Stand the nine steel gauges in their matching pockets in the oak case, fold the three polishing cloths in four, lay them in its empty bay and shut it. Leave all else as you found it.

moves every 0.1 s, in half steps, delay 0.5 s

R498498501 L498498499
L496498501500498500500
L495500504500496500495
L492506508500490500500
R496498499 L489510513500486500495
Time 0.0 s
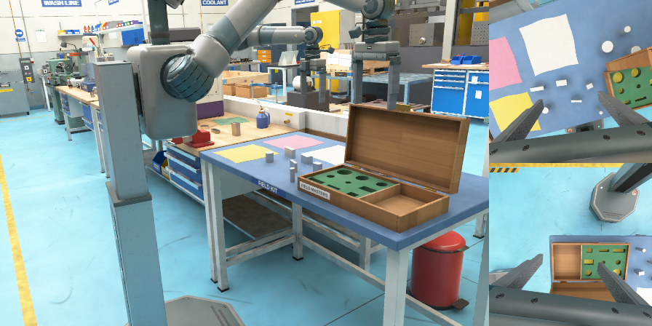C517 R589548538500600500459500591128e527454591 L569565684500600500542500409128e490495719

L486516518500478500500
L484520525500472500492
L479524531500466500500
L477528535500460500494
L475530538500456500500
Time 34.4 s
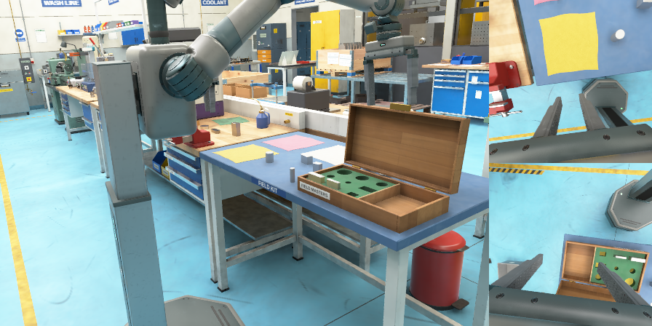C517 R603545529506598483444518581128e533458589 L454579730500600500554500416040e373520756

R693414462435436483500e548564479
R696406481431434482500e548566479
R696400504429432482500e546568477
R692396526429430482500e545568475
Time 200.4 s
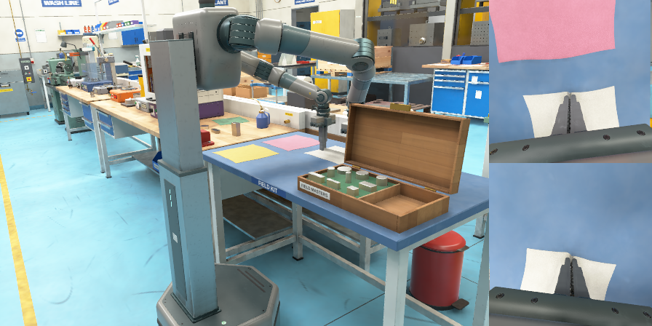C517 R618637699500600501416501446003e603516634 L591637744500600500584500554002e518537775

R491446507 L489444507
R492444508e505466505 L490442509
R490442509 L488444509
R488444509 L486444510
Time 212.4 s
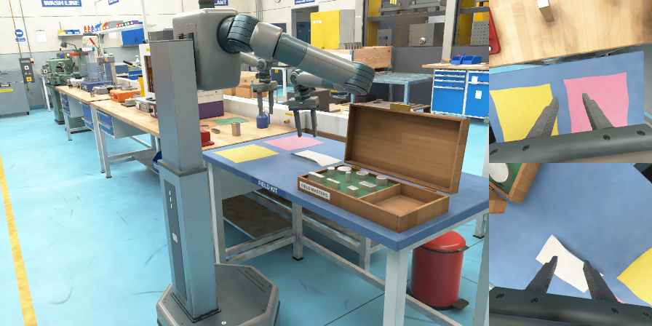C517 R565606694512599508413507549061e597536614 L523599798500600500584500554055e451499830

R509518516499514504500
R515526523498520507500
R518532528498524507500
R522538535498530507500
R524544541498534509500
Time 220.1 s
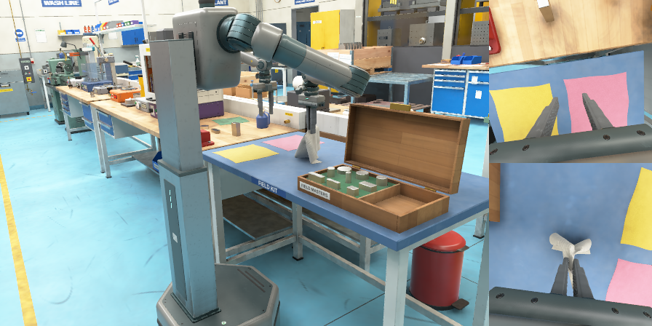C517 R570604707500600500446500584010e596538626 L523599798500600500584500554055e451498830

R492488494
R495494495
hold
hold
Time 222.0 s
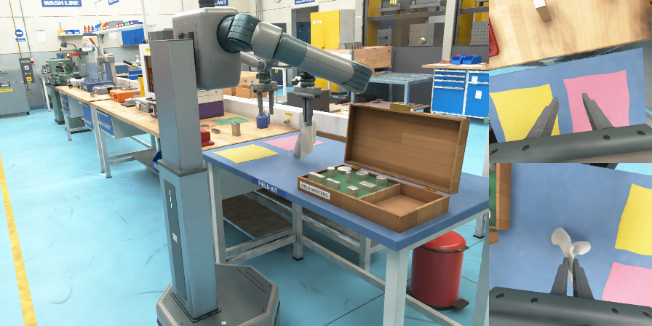C517 R566595703500600500446500584010e597535625 L524600797501600501588499547055e452499830

L508514475506544498500
L510516475506544498500
L510516475504544499500
L510516475504544499500
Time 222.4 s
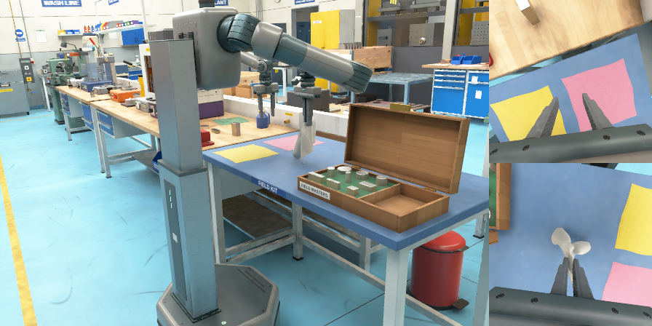C517 R566595703500600500446500584010e597535625 L525602794501600503596498528055e455500829

L510514475504544499500
L508514477506546498500e533500491
L508514477506546498500e533498491
L508516475506544500500e533502491
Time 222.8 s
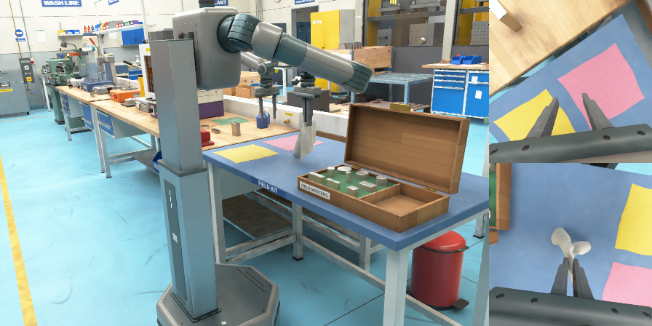C517 R566595703500600500446500584010e597535625 L526604791503600505600497507055e459501828

L510514475504544499500e530506490
L510516475504544499500
L510516475504544499500
L510516475506544498500
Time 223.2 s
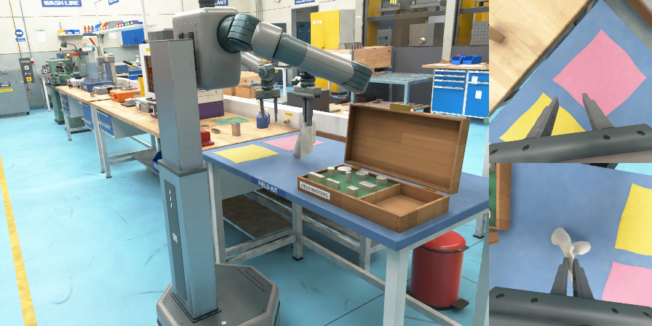C517 R566595703500600500446500584010e597535625 L528607787505600506599497483055e463502827

L510516475506544498500
L510514475506546498500
L510514475504546499500
L508514475504544499500
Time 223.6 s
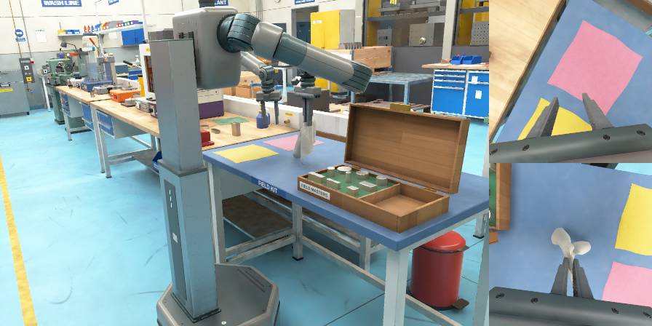C517 R566595703500600500446500584010e597535625 L529609784507600507592497460055e467502826

L508514475504542499500
L506514478504538499500
L507512479504534499500
L506508484504528499500e523498492
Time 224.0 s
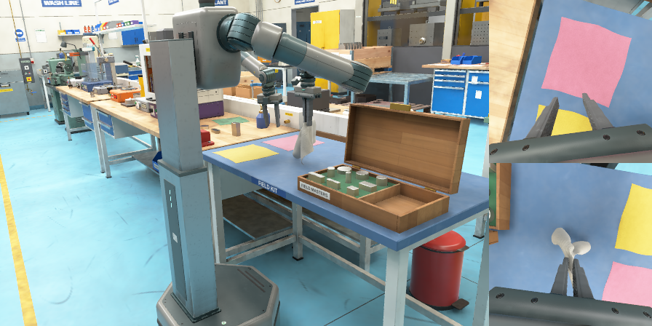C517 R566596703500600500446500584010e597535625 L531612780509599508580498440055e471503824

L505506486502522499500
L502504491502514499500
hold
L499500496500504500500
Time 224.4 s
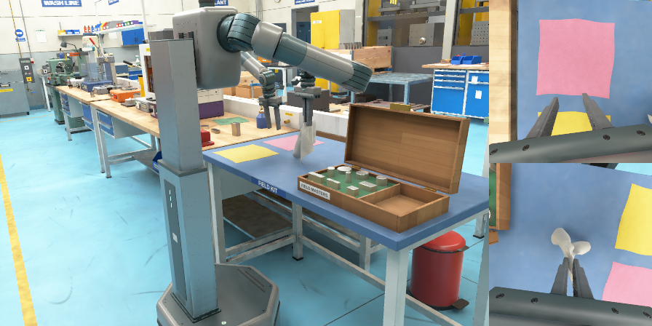C517 R566596703500600500446500584010e597535625 L533615776512599508563499422055e474504823

hold
hold
hold
Re502492501
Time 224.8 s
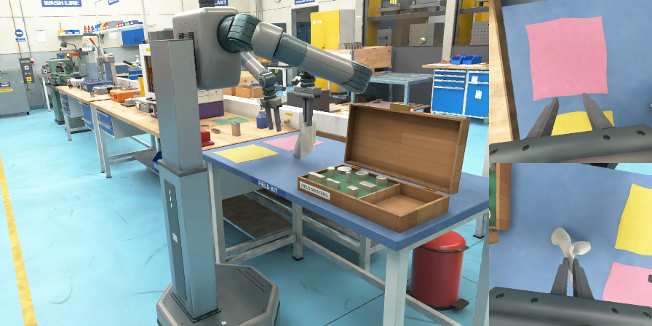C517 R566596703500600500446500584010e597535625 L533616775512599508555500416055e476504822

Re512470505
Re523442508
Re528422513
Re531410514
Re528406517
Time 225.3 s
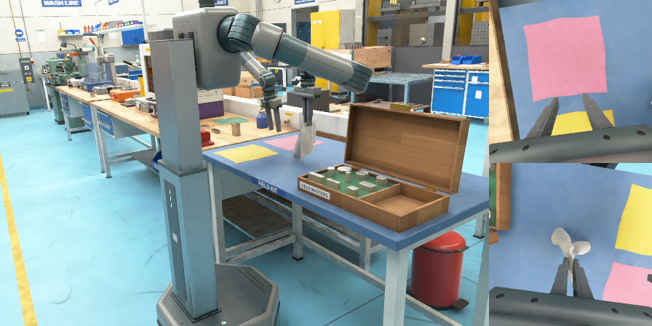C517 R566595703500600500446500584010e597535625 L533616775512599508554500416055e476504822

Re524406520
Re521404523
Re517402531
Re513406532
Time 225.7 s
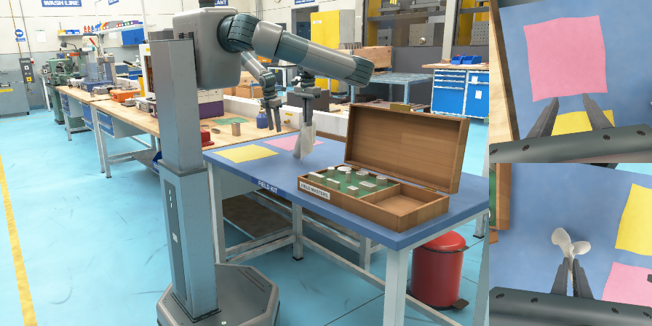C517 R566596703500600500446500584010e601525626 L533616775512599508554500416055e476504822

Re508406537
Re503404543
Re501404543
Re496406545
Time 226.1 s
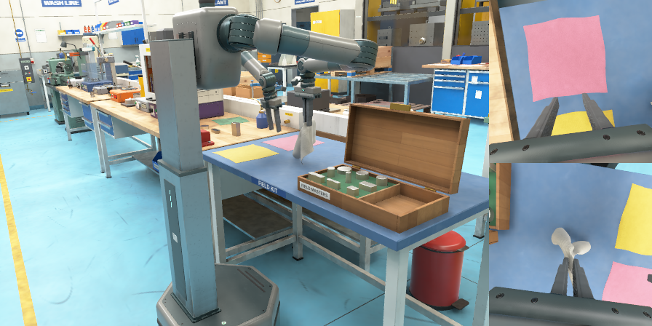C517 R566596703500600500446500584010e605511630 L533616775512599508554500416055e476504822

Re495428535
hold
hold
hold
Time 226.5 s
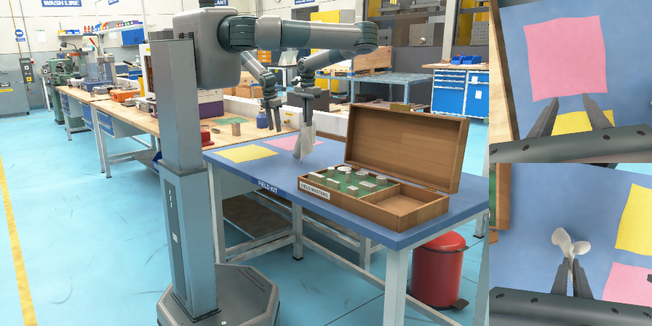C517 R566596703500600500446500584010e606496635 L533616775512599508554500416055e476504822

hold
hold
hold
R501500502
